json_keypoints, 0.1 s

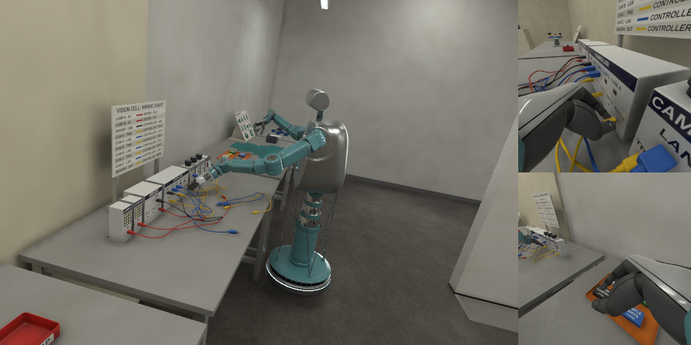R 515 -402 233, -22 63 -75, 94 34 1, 11, tips 15 28 124, 15 66 125, 6 43 74. L 665 519 47, 67 -3 -74, -4 -100 0, 0, tips 17 -37 123, 16 -57 125, 7 -45 63. Base. Camera 51 1962 694, 16 -94 -31, -97 -22 14
{"right": {"points": [542.1, -476.8, 322.8, 500.6, -407.0, 233.0, 530.0, -396.3, 233.2], "thumb": [14.6, 28.1, 124.4], "index": [15.0, 65.8, 125.3], "middle": [6.1, 43.0, 74.2]}, "left": {"points": [585.1, 522.3, 136.1, 664.7, 508.9, 46.8, 665.5, 528.9, 46.8], "thumb": [16.7, -37.0, 123.3], "index": [16.0, -57.0, 124.6], "middle": [6.9, -45.2, 62.7]}, "base": [0.0, 0.0, 0.000]}

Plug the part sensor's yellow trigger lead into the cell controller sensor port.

{"right": {"points": [543.3, -476.8, 322.1, 501.5, -407.1, 232.5, 531.2, -396.3, 232.6], "thumb": [14.8, 28.7, 124.2], "index": [14.6, 65.4, 125.2], "middle": [5.7, 43.3, 73.8]}, "left": {"points": [594.5, 520.2, 134.8, 674.4, 506.2, 45.8, 675.4, 526.2, 45.8], "thumb": [19.3, -67.3, 107.7], "index": [22.0, -25.9, 106.7], "middle": [6.8, -45.9, 62.0]}, "base": [0.1, 0.0, 0.000]}
